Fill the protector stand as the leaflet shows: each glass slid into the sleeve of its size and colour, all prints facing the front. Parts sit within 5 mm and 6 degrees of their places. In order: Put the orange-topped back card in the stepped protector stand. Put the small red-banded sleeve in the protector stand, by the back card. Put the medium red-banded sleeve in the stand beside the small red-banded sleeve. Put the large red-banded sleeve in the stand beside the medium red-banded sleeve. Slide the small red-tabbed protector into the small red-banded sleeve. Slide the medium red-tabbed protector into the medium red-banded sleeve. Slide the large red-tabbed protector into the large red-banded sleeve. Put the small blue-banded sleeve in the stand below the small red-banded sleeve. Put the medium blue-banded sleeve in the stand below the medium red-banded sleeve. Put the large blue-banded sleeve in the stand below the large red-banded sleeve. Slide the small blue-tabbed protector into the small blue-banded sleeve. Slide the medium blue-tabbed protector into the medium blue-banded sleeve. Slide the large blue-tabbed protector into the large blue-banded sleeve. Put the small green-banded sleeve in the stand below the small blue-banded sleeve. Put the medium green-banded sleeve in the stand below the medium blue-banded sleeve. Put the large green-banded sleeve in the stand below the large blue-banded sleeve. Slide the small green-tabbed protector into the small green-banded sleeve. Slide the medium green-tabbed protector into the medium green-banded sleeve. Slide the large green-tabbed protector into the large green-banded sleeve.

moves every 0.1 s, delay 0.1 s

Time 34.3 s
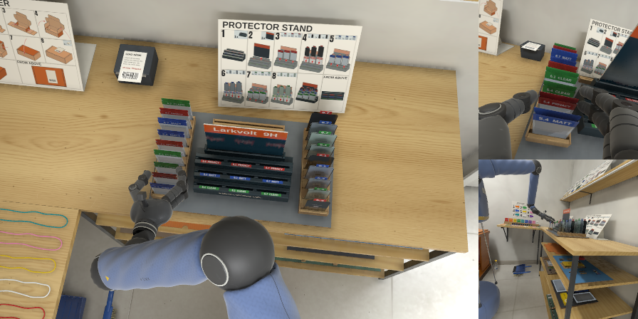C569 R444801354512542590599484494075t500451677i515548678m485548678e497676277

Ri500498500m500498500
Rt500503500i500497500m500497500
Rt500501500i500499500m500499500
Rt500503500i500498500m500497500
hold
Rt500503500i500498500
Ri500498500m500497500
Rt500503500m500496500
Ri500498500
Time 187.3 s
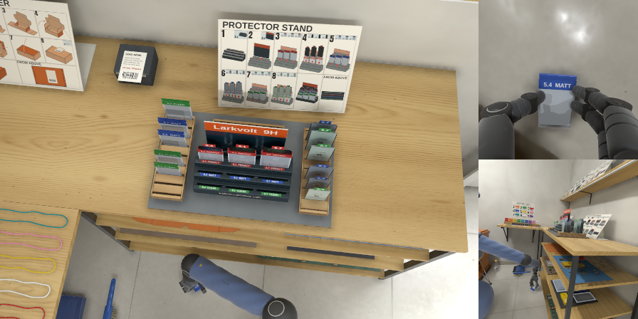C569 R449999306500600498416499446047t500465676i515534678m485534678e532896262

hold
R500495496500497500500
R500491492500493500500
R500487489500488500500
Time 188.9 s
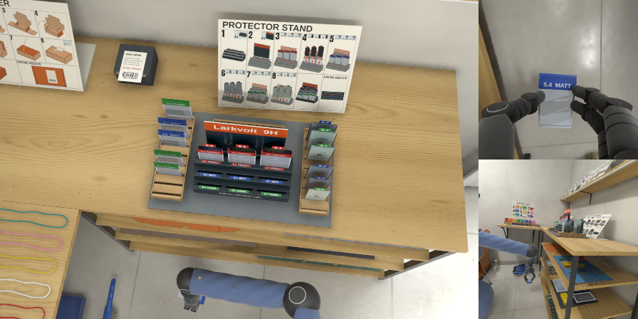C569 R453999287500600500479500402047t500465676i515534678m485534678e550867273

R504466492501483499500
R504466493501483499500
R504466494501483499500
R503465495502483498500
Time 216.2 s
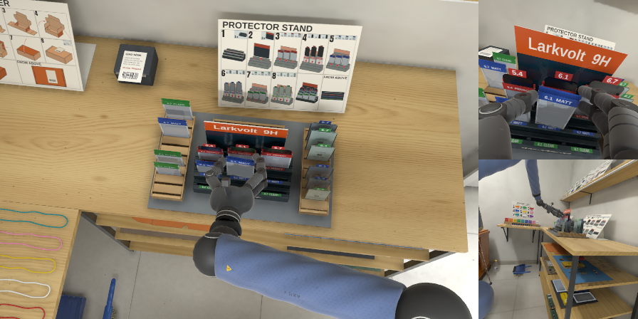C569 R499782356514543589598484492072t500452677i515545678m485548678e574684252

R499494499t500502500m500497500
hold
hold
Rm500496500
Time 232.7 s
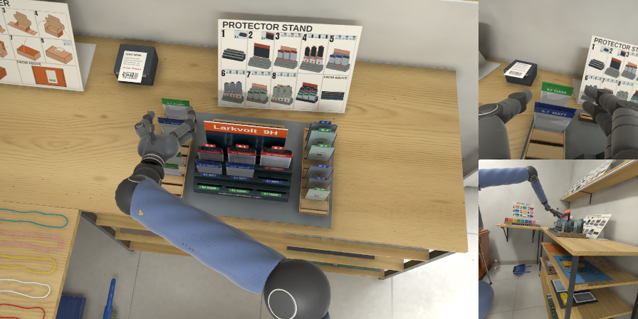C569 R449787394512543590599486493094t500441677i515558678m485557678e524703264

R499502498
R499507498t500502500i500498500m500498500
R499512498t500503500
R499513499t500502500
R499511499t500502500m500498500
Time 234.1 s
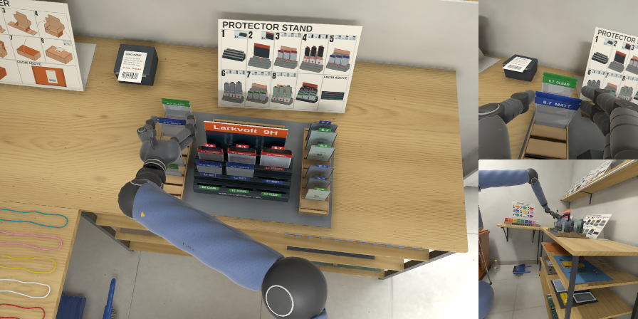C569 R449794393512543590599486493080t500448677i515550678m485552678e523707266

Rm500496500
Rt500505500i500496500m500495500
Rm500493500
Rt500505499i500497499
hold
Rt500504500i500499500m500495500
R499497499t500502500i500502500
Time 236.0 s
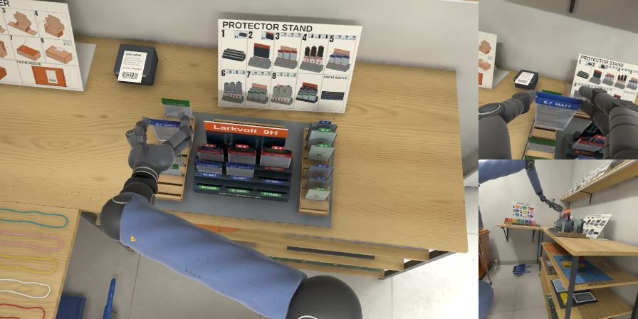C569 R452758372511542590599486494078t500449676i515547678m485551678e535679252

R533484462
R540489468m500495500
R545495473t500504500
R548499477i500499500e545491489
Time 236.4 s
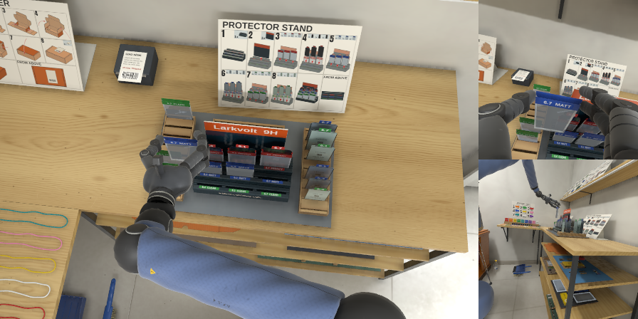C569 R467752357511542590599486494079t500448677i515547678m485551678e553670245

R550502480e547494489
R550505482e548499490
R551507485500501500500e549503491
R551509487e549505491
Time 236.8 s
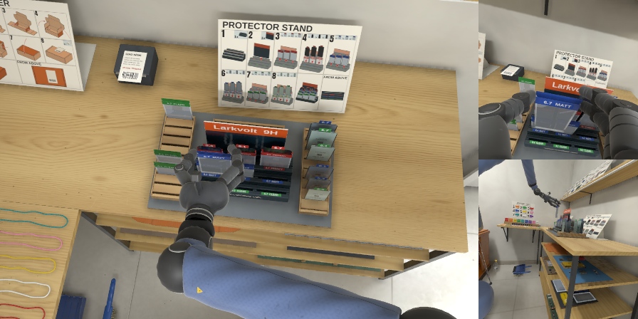C569 R488753348511542590599486494078t500449677i515547678m485551678e573668240

R551511492t500503500i500501500e550509491
R551512498m500496500e550514492
R548515505e548518494
R544517510e543520497
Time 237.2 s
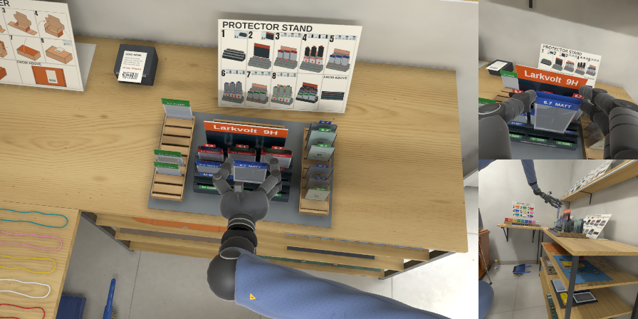C569 R511758346512542590599486493078t500448677i515547678m485551678e594673236

R532519512m500495499
R521519513i500499500
R508518511
R500518507m500495500
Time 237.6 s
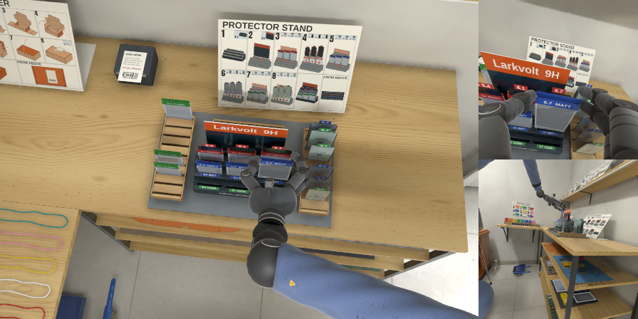C569 R523767352512542590599486493078t500448677i515547678m485551678e602680237

R497516503
R498512500
R499506498i500501500m500496500
R499501498
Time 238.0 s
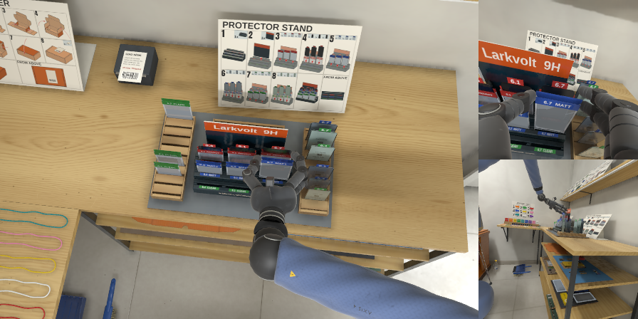C569 R523774354512542590599486493078t500448677i515547678m485551678e602683240

hold
hold
hold
Rm500495500
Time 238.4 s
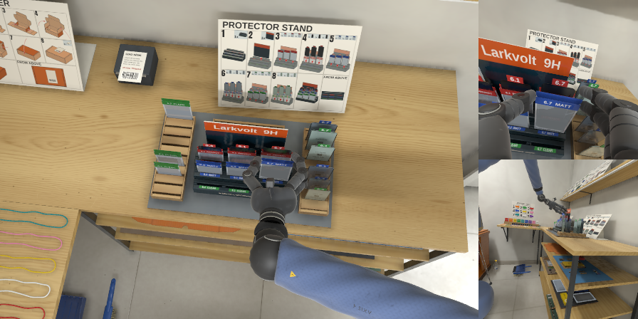C569 R523774354512542590599486493078t500448677i515547678m485551678e602683240

R498498499
hold
hold
hold
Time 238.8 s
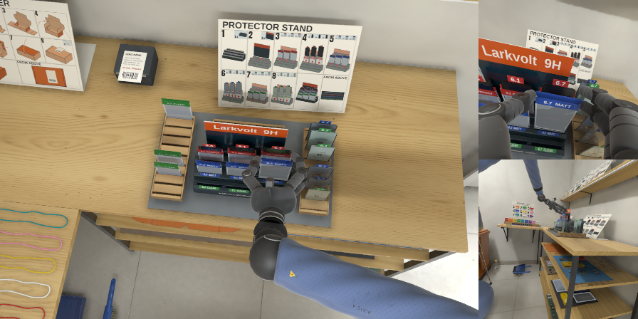C569 R523774354512542590599486493078t500448677i515547678m485551678e602683240

R499500499
R499501500
R499501500
R498502500
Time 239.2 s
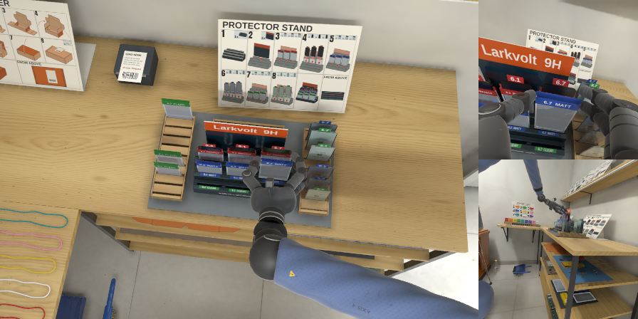C569 R523775354512542590599486493078t500448677i515547678m485551678e602684241

R498502500
R499501500
R499502499
R499503499
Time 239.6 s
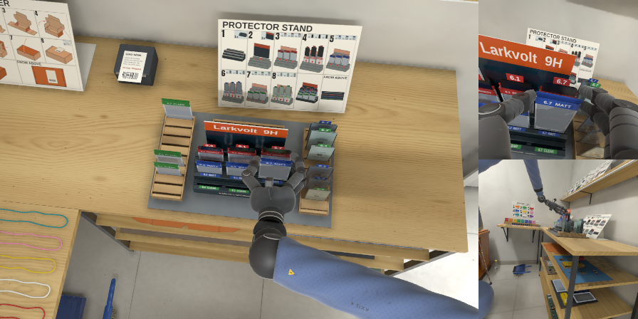C569 R523776354512542590599486493078t500448677i515547678m485551678e601685241

R499504499e499503502
R499504499
hold
hold
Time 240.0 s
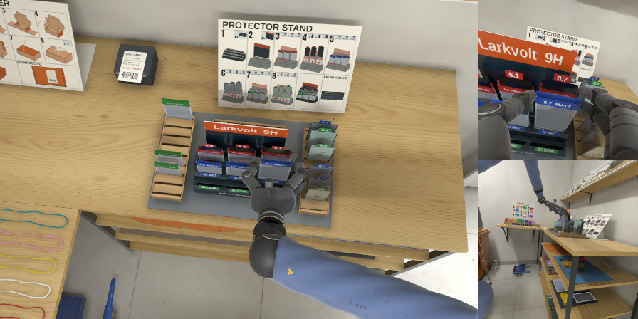C569 R523778355512542590599486493078t500448677i515547678m485551678e601685242

hold
hold
R499503498
R499508498
R499511498
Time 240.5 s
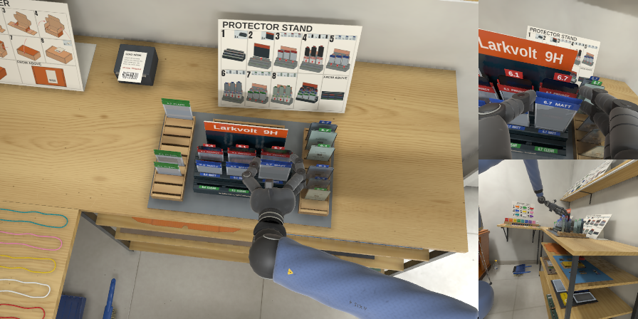C569 R523780354512542590599486493078t500448677i515547678m485551678e601686243

R499509498i500499500m500496500
R499504498t500501500i500499500m500499500
Rt500499500i500501500m500501500
Rt500498500i500503500m500502500
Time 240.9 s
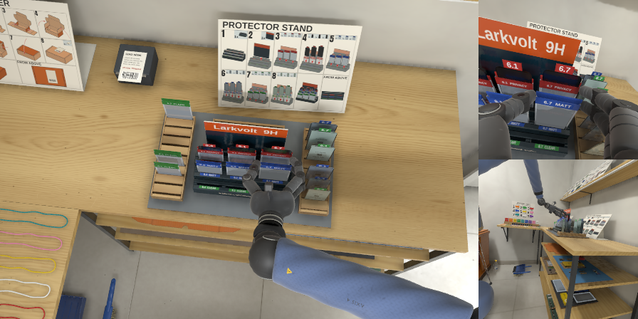C569 R523783354512542590599486493079t500448677i515547678m485552678e600687244

R498499499t500496500i500505500m500503500
Rt500495500i500505500m500504500
Rt500497500i500506500m500503500
Rm500501500
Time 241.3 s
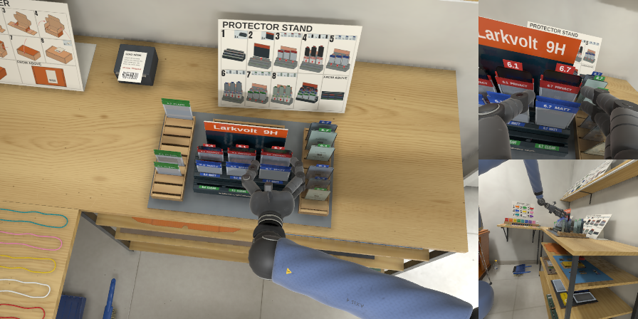C569 R523783354512542590599486493087t500444677i515552678m485555678e600688244

hold
hold
hold
hold
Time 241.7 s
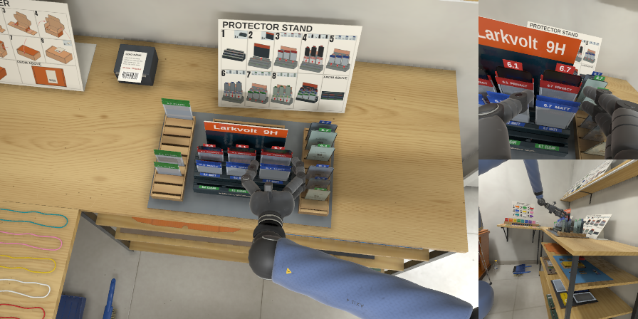C569 R523783354512542590599486493089t500443677i515555678m485556678e600688244

hold
R499493496
R498486492
R498480488
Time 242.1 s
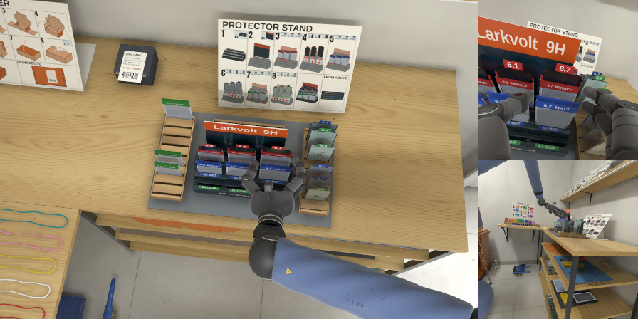C569 R523782353512542590599486493089t500443677i515555678m485556678e601686242

R498479486
R502481486500500499500
R508485488t500504500i500495500m500496500e510492488
R514488491500499498500t500511500i500488500m500488500
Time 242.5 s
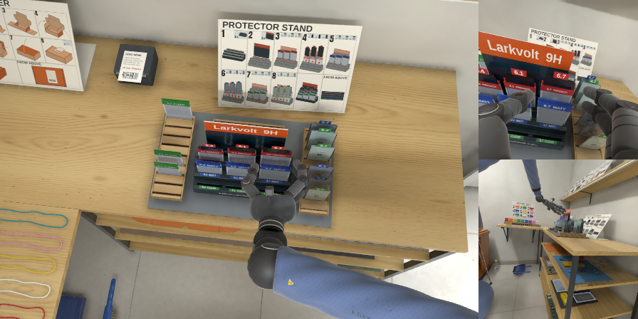C569 R524774348512542590599486494089t500444677i515555678m485556678e603681237

R519492493499499497500t500511500i500488500m500488500
R523496495499499497500t500511500i500488500m500488500
R526500497500499497500t500512500i500488500m500488500e533519492
R528503499500500497500t500504500i500499500m500498500e539529494
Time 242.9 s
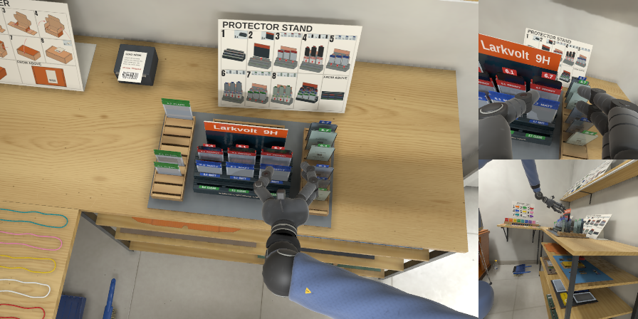C569 R533772346512542590598482495063t500456677i515541678m485542678e614683232

R529506501500500497500t500507498i500495499m500495499
R528508502500499497500t500504500i500497500m500496500
R526510502500499497500t500505500m500495500
R524512503499499497500i500496501m500496501e530527493
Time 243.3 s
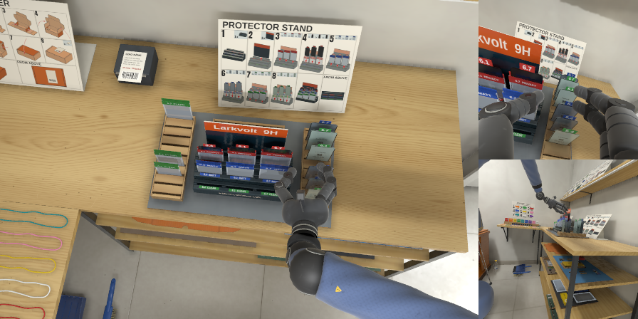C569 R545775347513542590597478496049t500464676i515536678m485536678e627692229

R520514504499499497500t500507498i500495499m500495499e530535497
R516515503t500501500i500498500m500498500e523530498
R511515502501500498500t500499500
R505513501t500497501
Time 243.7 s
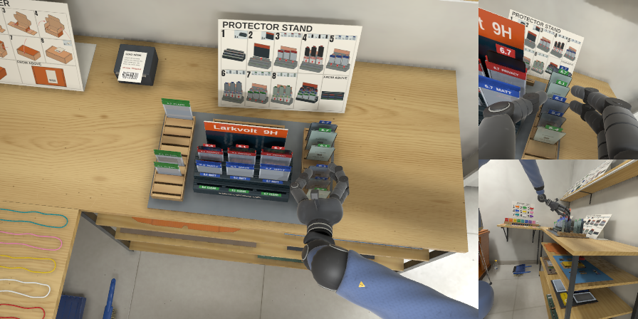C569 R554782348514543589597474498041t500468676i515532678m485532678e635702228

R500512499
R499507498
hold
hold
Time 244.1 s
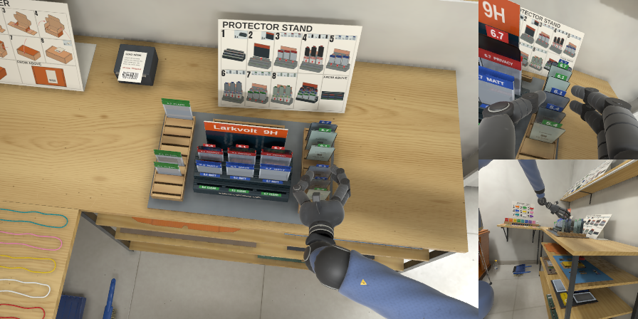C569 R555787348514542590596473497044t500466677i515533678m485533678e635705229

hold
hold
R498503500501499500500
R498508500502499501500t500503500i500497500m500497500
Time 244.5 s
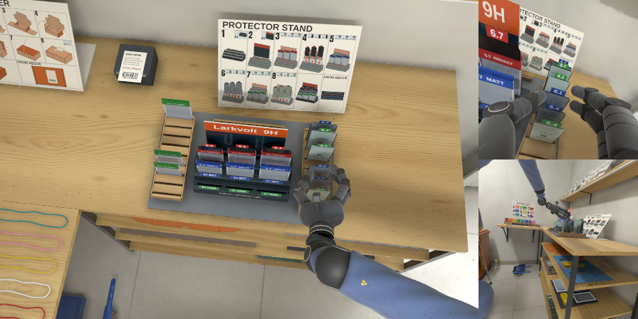C569 R554787349514542590596473498044t500466677i515533678m485533678e636705229

R499510499i500498500m500498500
R499509499i500497500m500497500
R499505499t500502500
Rt500501500i500501500m500499500
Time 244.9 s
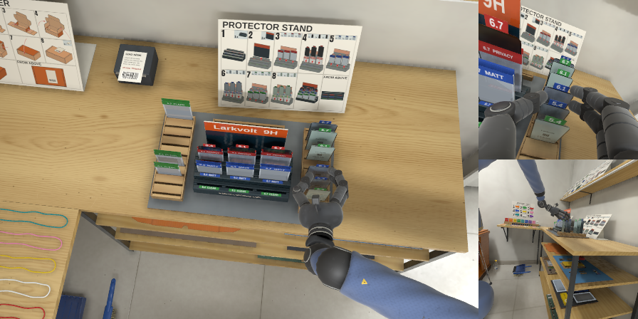C569 R555792349513541590597474498038t500469677i515530678m485530678e637708230

Ri500499500
Rt500504500i500496500m500496500
Rt500505500m500495500
Ri500496500m500495500
Rt500501500i500499500m500499500
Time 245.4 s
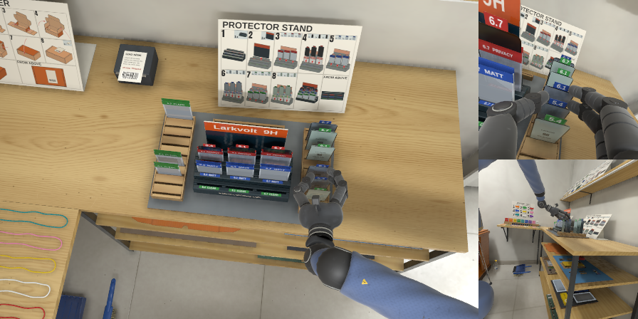C569 R555792349513541590597474498032t500473676i515527678m485527678e637709229

Rt500504499i500498500m500497499
Rt500505498i500497499m500496498
hold
Rt500505499i500497499m500495499
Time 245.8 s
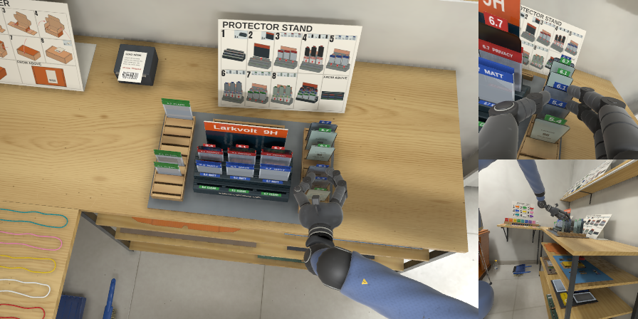C569 R555792349513541590597474498027t500475676i515524677m485526678e637709229

Rm500494499
hold
Ri500499500
R498497498i500499500m500493498
R498490498
R499482499
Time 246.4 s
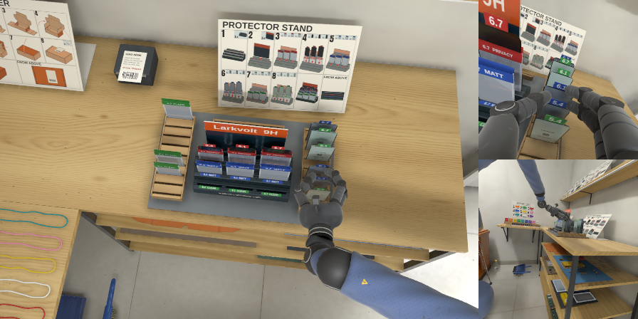C569 R554791349513541590597474498025t500476676i515521677m485526678e637708229

R499473499e500488493
R498467499m500494499
R496459499
R494455499
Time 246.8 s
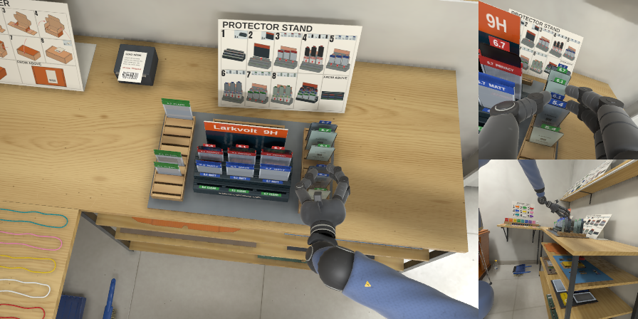C569 R554780349513541591597474498025t500476676i515521677m485526678e636701226

R490451499t500503499e492477492
R485451497e487474494
R478453494i500501500m500495498e482473497
R473456491499501499500
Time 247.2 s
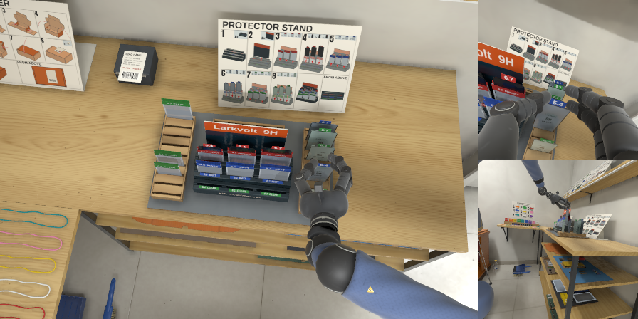C569 R550760348513541590597475498025t500476676i515521677m485526678e631690223

R465463491
R458469493m500494499
R452477497t500504499i500499500m500493499e459477515
R449483500e455479517
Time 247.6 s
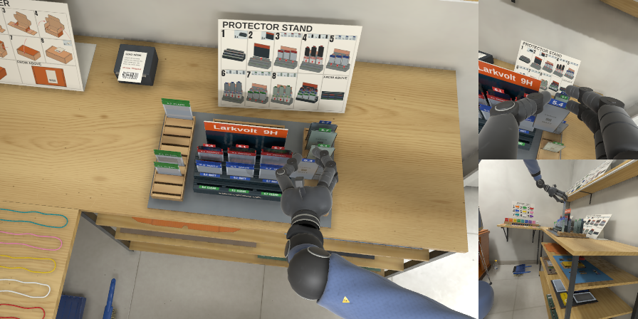C569 R535745345513541590597474498026t500476676i515522677m485526678e615678227

R447488504m500493498e452484520
R446493507m500494498e451489521
R447497511e451494522
R446500512500500500500t500503499m500495499e449495521
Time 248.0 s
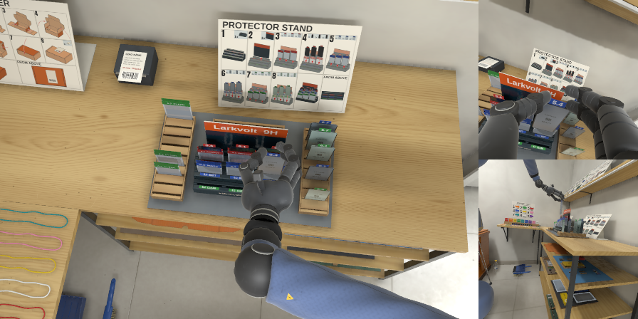C569 R512741348514542590596474497025t500475676i515521677m485526678e593672235

R447504513i500501501e442487513
R448506512e443489510
R450507509500500500500e450500514
R455510508m500495499e458508517
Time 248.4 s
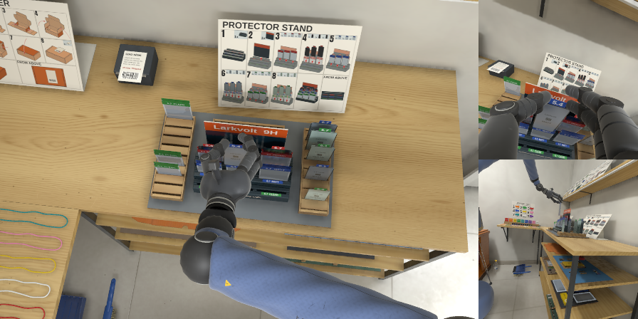C569 R490744354514542590596474497026t500475676i515522678m485526679e569668240

R464513507t500502500e466510515
R472513504m500496499
R484512501i500501500
R493511499t500502499
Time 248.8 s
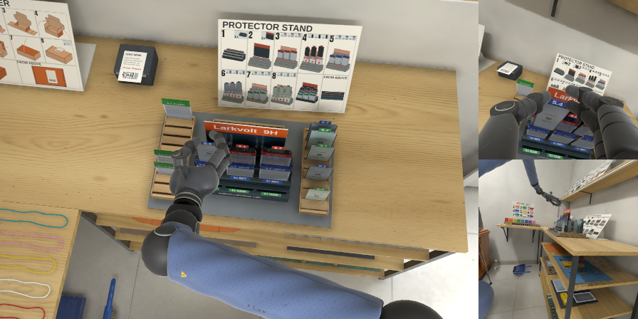C569 R476749357515542590596474497027t500475677i515522678m485526679e556671245

R499507498500499500500t500501499m500497499
Ri500501500
hold
Rt500504499i500499500m500496499
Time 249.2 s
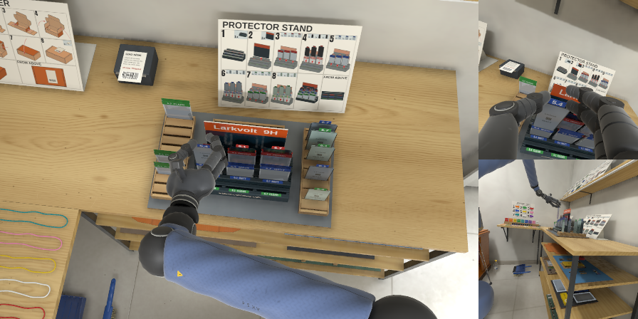C569 R476752357514542590596474498028t500474677i515523678m485526678e557672246

Rt500506498i500498499m500494498
R498501499500501499500i500497499
R498503499t500505499
R498505499500501499500t500504499i500499500
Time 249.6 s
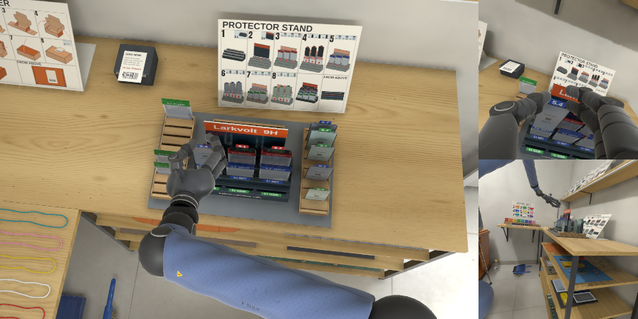C569 R475753357515542589596473497025t500475676i515521677m485526678e555672246

R500505500
R500504501
R499502503t500503499m500495498
R499500505i500501500
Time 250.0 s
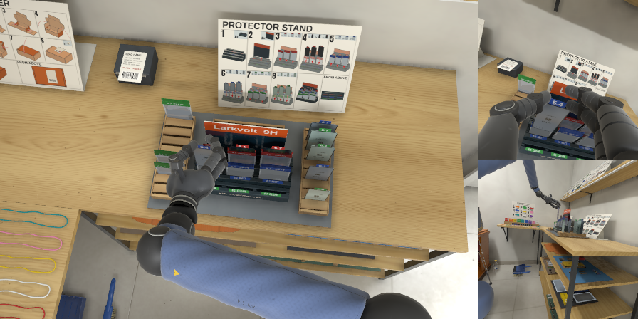C569 R476755358515542589596473496025t500475676i515521677m485526678e555673247

R499499506m500495499
R500499505m500494499
R500500504t500504499i500499500
R499502502i500499500
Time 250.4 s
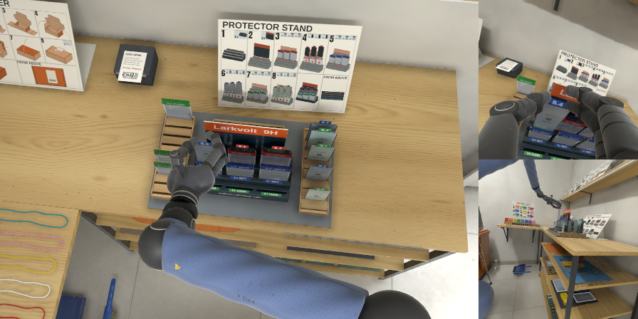C569 R476756361516542589596473496026t500475676i515522677m485526678e555675248

R499504500
R499504498
R499503498t500503499i500501500
R498501498m500495498
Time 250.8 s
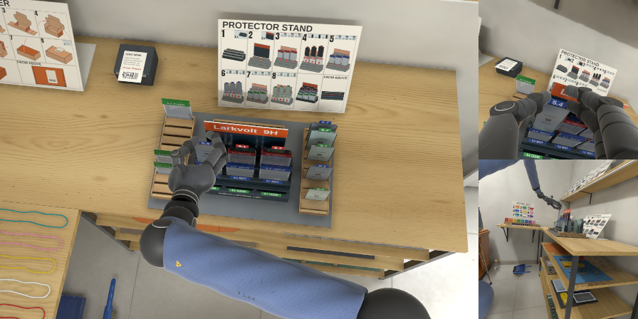C569 R476758361515542589596473496025t500475676i515521677m485526678e555676249

hold
hold
Rm500494499
R499499499t500505499i500499500m500493499
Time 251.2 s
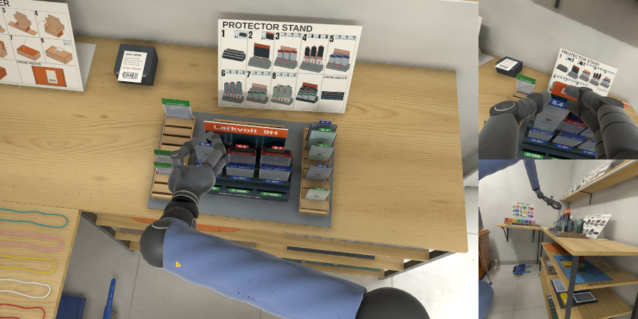C569 R476758361515542589596473496026t500475676i515522677m485526678e554676249

R499503498
R499508497m500493498
R499517496t500503499m500494498
R499524496t500502499i500501500m500495498
